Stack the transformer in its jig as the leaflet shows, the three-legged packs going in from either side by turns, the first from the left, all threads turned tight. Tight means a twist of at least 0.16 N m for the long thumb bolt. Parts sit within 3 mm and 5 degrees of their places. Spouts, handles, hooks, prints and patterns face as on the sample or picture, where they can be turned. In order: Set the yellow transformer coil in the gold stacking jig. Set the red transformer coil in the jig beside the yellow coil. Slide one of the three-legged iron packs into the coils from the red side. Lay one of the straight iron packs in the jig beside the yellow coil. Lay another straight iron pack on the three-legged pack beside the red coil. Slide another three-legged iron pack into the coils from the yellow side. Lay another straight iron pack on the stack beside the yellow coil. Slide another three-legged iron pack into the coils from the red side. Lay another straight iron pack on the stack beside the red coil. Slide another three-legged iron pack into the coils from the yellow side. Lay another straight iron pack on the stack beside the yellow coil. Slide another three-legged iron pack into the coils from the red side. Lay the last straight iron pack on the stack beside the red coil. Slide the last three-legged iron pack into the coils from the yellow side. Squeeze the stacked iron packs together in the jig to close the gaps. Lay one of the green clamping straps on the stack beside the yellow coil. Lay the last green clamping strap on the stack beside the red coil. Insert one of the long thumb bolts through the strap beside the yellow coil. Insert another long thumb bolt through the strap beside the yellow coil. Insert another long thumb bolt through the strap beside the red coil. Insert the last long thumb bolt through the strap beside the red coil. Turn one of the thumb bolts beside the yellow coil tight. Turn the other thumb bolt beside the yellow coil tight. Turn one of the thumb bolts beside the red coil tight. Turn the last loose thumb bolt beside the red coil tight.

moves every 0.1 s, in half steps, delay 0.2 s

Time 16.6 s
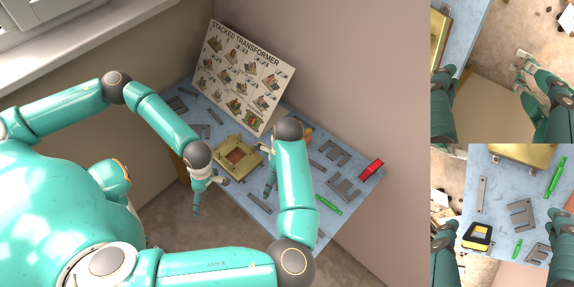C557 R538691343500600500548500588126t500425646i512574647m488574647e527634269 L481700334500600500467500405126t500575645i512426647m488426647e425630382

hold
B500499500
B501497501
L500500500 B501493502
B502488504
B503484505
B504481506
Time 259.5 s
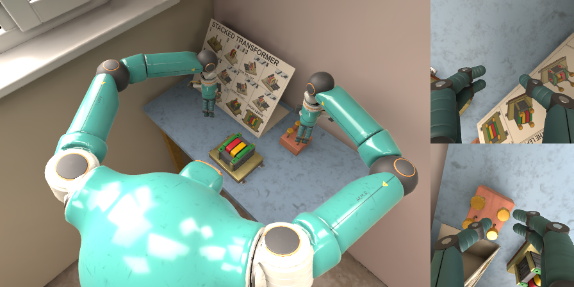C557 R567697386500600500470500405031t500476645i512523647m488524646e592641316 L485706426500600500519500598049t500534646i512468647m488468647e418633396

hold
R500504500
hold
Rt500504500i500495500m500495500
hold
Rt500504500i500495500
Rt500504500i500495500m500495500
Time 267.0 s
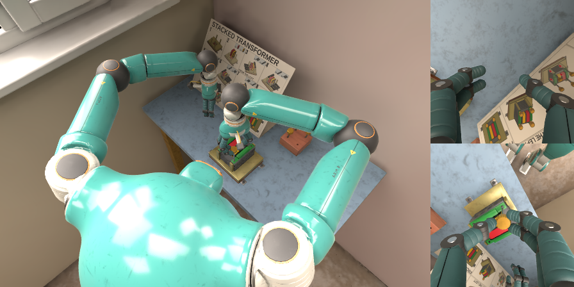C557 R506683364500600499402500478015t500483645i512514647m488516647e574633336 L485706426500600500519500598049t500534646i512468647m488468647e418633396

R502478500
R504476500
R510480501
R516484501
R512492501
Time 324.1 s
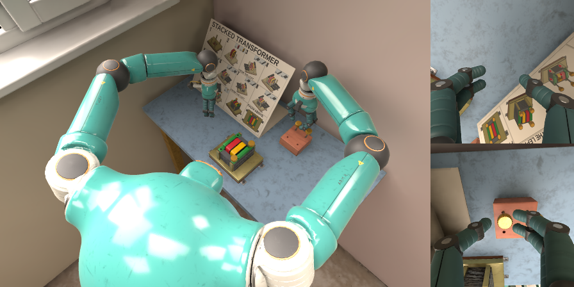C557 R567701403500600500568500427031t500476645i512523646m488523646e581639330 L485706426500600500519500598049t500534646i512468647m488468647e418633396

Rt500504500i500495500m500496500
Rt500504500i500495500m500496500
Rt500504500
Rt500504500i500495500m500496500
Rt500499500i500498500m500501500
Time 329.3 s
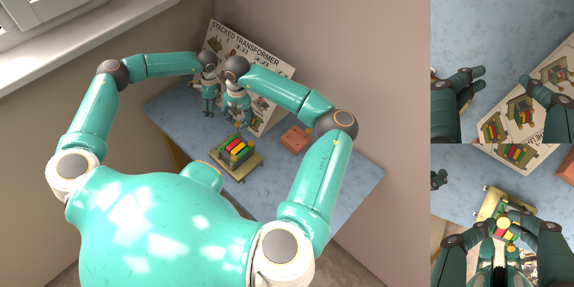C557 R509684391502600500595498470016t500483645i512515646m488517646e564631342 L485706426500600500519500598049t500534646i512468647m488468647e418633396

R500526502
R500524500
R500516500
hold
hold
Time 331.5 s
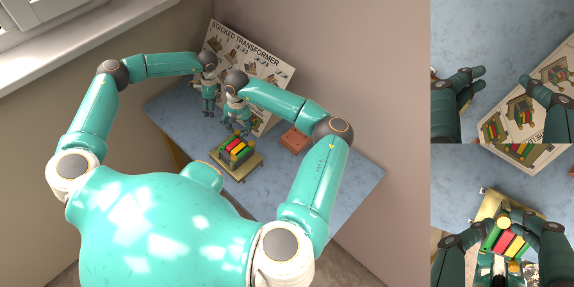C557 R509697391502600500595498470024t500479645i512519647m488520647e564638342 L485706426500600500519500598049t500534646i512468647m488468647e418633396

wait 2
R502482500
R508464500500498500500t500497500i500503500m500503500
R534464502500492500500
R564478502500486500500i500502500
R586490503500480500500
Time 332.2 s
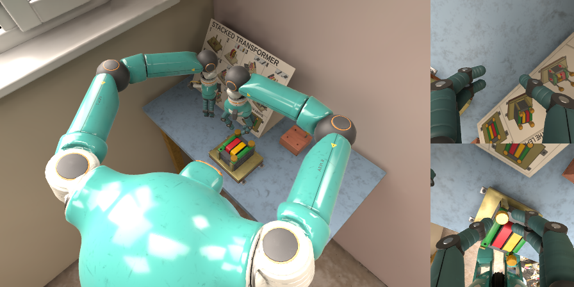C557 R511692392502600500596498471028t500477645i512522647m488522647e565636342 L485706426500600500519500598049t500534646i512468647m488468647e418633396

R598496504500476502500
R602500504500476502500
R600502502500476500500
R592504501500478500500
R584506503500480500500
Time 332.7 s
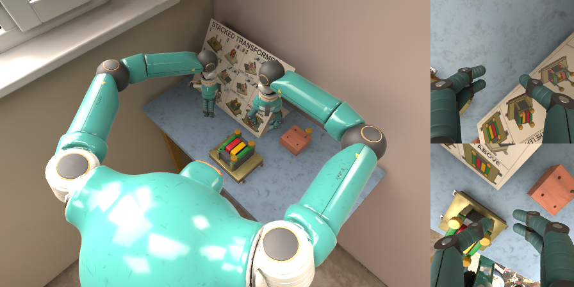C557 R536690392501600501600499491031t500475645i512523647m488524647e578634333 L485706426500600500519500598049t500534646i512468647m488468647e418633396

R574506504500482500500
R570506504500484500500
R580510503500482500500
R590512503500478500500
R582512503500480500500
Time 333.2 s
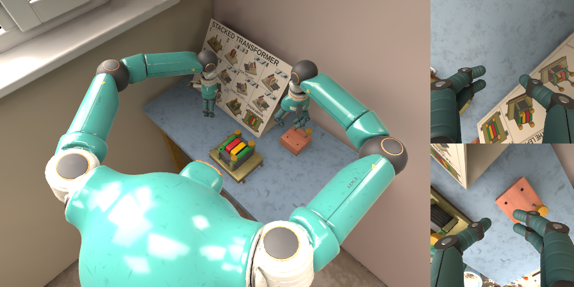C557 R560692393500600500599499511032t500475645i512523647m488524647e587634323 L485706426500600500519500598049t500534646i512468647m488468647e418633396

R562510502500486500500
R534506502500492500500
hold
hold
hold
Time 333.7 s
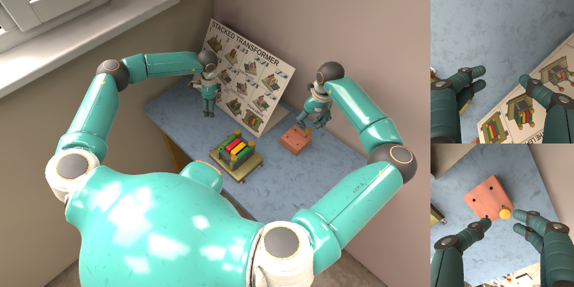C557 R574694393500600500598500522032t500475645i512523647m488524647e590635320 L485706426500600500519500598049t500534646i512468647m488468647e418633396

R500518502
R502536502
R500538502
R500526500
hold
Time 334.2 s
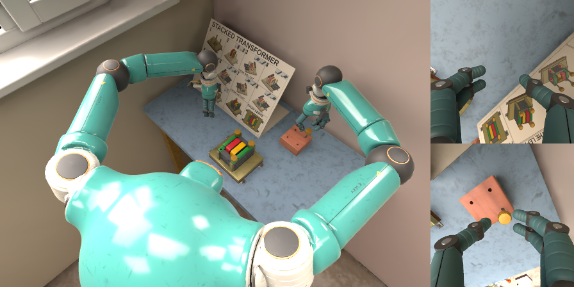C557 R574698394500600500598500522032t500475645i512523647m488524647e589637320 L485706426500600500519500598049t500534646i512468647m488468647e418633396

hold
R500500500t500504500i500496500m500496500
Rt500505500i500495500m500495500
Rt500505500i500495500m500495500
Rt500505500i500495500m500495500
Rt500505500i500495500m500495500
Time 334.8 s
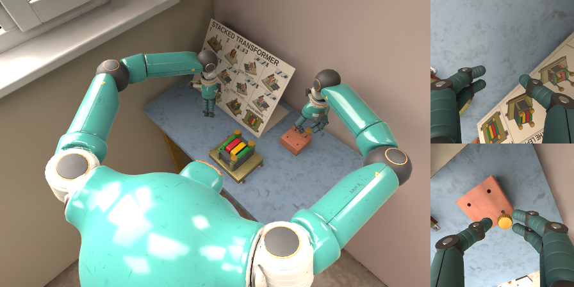C557 R574701394500600500598500522026t500478645i512521647m488521647e589638320 L485706426500600500519500598049t500534646i512468647m488468647e418633396

Rt500505500i500495500m500495500
Rt500502500i500495500m500498500
Rt500499500i500494500m500500499
Rt500503499i500498499m500497499
Rt500506498i500498499m500495499
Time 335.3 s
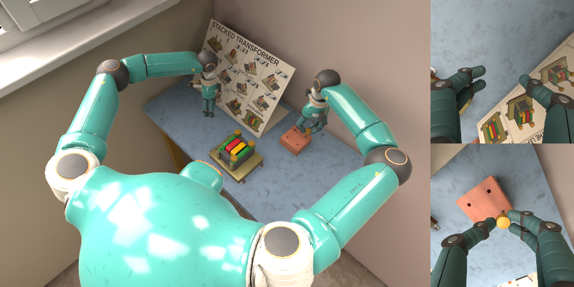C557 R574701394500600500598500522016t500483646i512515647m488517647e589638320 L485706426500600500519500598049t500534646i512468647m488468647e418633396

Ri500500499m500496499
Rt500505498i500499499m500497499
Ri500498499
Rt500504499i500497499m500496499
hold
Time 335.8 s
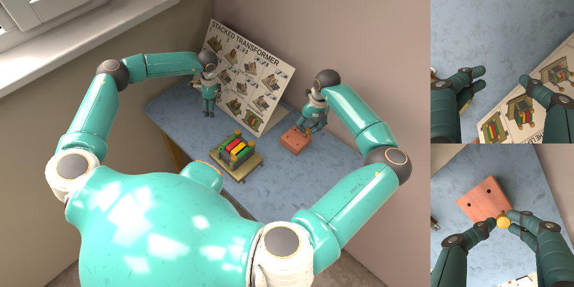C557 R574701394500600500598500522015t500483645i512515647m488517647e589638320 L485706426500600500519500598049t500534646i512468647m488468647e418633396

R500498500
R498490502
R496478502
R498462502
R498448500
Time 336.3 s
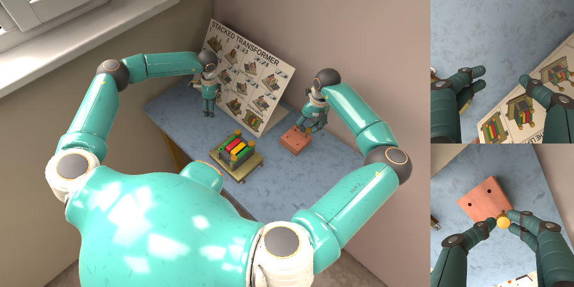C557 R574699394500600500598500522016t500483646i512515647m488516647e589637321 L485706426500600500519500598049t500534646i512468647m488468647e418633396

R492442498500494500500t500505498
R478444497500484500500
R449458489498464500500m500495498
R421470483498446500500i500497499
R403476480500434500500
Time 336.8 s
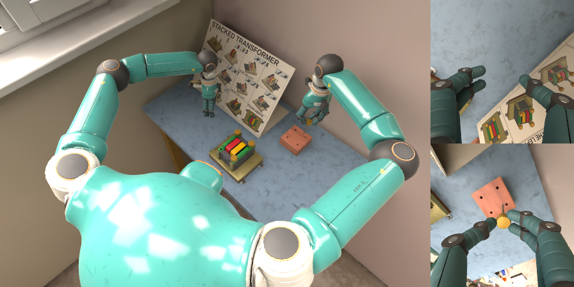C557 R570686393500600501595500530015t500483646i512515647m488516647e589632321 L485706426500600500519500598049t500534646i512468647m488468647e418633396

R397474478500428500500
R397474476498426502500
R397474478498428502500
R395474478500428502500
R395476478500426500500
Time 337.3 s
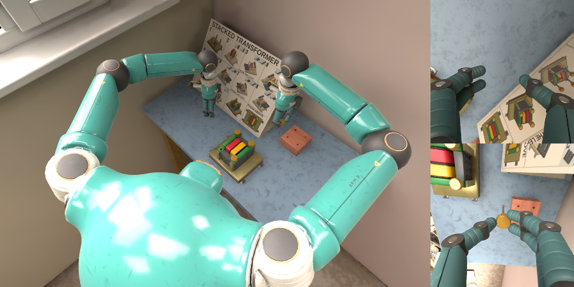C557 R543679387501600500557500582015t500483646i512515647m488516647e586628325 L485706426500600500519500598049t500534646i512468647m488468647e418633396

R397482478500428500500
R397490478498428502500
R399496478498430502500
R403502480500432500500
R421504483500444500500
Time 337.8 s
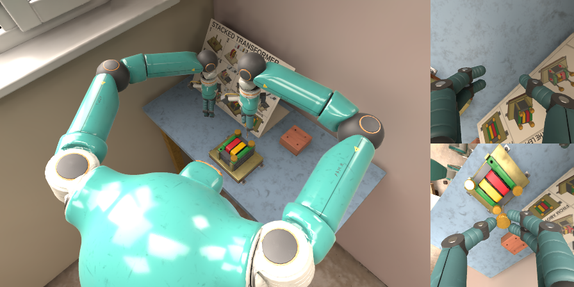C557 R515674381501600500492500600015t500483646i512515647m488516647e574627336 L485706426500600500519500598049t500534646i512468647m488468647e418633396

R441506487500458502500
R457512490500468502500
R466520492500476502500
R480514497500488500500
R494504500500496500500
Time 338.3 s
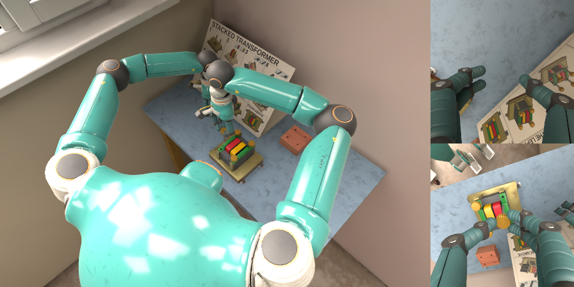C557 R496677378501600500448500586015t500483646i512515647m488516647e562628344 L485706426500600500519500598049t500534646i512468647m488468647e418633396

R500498500
hold
R500502498
R498512496
R496522492500500502500
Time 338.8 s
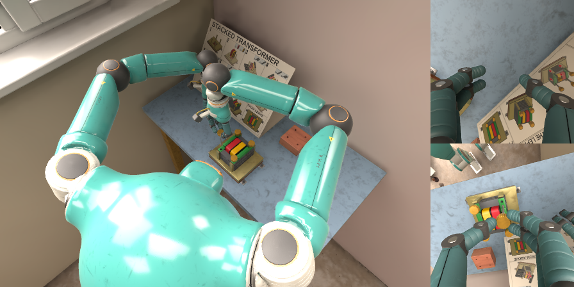C557 R495677377501600500447500585015t500483646i512515647m488516647e561629344 L485706426500600500519500598049t500534646i512468647m488468647e418633396

R496522494
R500516498
R500514500
R500512500
hold
